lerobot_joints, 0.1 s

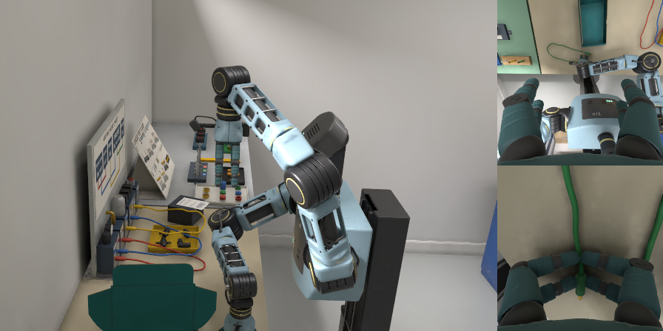R joints 64 0 -97 102 63 -89 116, 272 92 -8, 0 0 -100, 97 -22 0, 0, tips 19 -8 109, 19 8 108, -19 12 108, -19 -11 107. L joints 164 20 -116 72 -26 116 -39, 331 110 544, 0 0 -100, 0 -100 0, 112, tips 19 66 131, 19 -66 131, -19 -66 131, -19 66 131. Torso joints 748. Base. Camera 358 1358 1032, -6 -93 -35, -100 4 6
{"right_j1.pos": 64.2, "right_j2.pos": 0.4, "right_j3.pos": -97.2, "right_j4.pos": 101.7, "right_j5.pos": 63.3, "right_j6.pos": -88.5, "right_j7.pos": 116.1, "right_grip.pos": 0, "right_thumb_x.pos": 18.6, "right_thumb_y.pos": -7.8, "right_thumb_z.pos": 108.7, "right_index_x.pos": 18.6, "right_index_y.pos": 8.3, "right_index_z.pos": 108.5, "right_middle_x.pos": -18.6, "right_middle_y.pos": 12.2, "right_middle_z.pos": 107.7, "right_ring_x.pos": -18.6, "right_ring_y.pos": -10.7, "right_ring_z.pos": 107.2, "left_j1.pos": 164.1, "left_j2.pos": 20.0, "left_j3.pos": -116.1, "left_j4.pos": 72.2, "left_j5.pos": -25.8, "left_j6.pos": 116.1, "left_j7.pos": -38.7, "left_grip.pos": 100, "left_thumb_x.pos": 18.6, "left_thumb_y.pos": 66.1, "left_thumb_z.pos": 131.0, "left_index_x.pos": 18.6, "left_index_y.pos": -66.1, "left_index_z.pos": 131.0, "left_middle_x.pos": -18.6, "left_middle_y.pos": -66.1, "left_middle_z.pos": 131.0, "left_ring_x.pos": -18.6, "left_ring_y.pos": 66.1, "left_ring_z.pos": 131.0, "t1.pos": 747.9, "forward.pos": 0.0, "left.pos": 0.0, "turn_left.pos": 0.0}

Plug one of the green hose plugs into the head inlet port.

{"right_j1.pos": 64.5, "right_j2.pos": 0.8, "right_j3.pos": -96.8, "right_j4.pos": 102.6, "right_j5.pos": 63.6, "right_j6.pos": -89.1, "right_j7.pos": 116.4, "right_grip.pos": 0, "right_thumb_x.pos": 18.6, "right_thumb_y.pos": 9.8, "right_thumb_z.pos": 90.4, "right_index_x.pos": 18.6, "right_index_y.pos": -15.5, "right_index_z.pos": 80.4, "right_middle_x.pos": -18.6, "right_middle_y.pos": -11.1, "right_middle_z.pos": 82.1, "right_ring_x.pos": -18.6, "right_ring_y.pos": 11.9, "right_ring_z.pos": 81.8, "left_j1.pos": 164.1, "left_j2.pos": 19.9, "left_j3.pos": -116.1, "left_j4.pos": 72.2, "left_j5.pos": -25.8, "left_j6.pos": 116.1, "left_j7.pos": -38.7, "left_grip.pos": 100, "left_thumb_x.pos": 18.6, "left_thumb_y.pos": 66.1, "left_thumb_z.pos": 131.0, "left_index_x.pos": 18.6, "left_index_y.pos": -66.1, "left_index_z.pos": 131.0, "left_middle_x.pos": -18.6, "left_middle_y.pos": -66.1, "left_middle_z.pos": 131.0, "left_ring_x.pos": -18.6, "left_ring_y.pos": 66.1, "left_ring_z.pos": 131.0, "t1.pos": 747.9, "forward.pos": 0.0, "left.pos": 0.0, "turn_left.pos": 0.0}
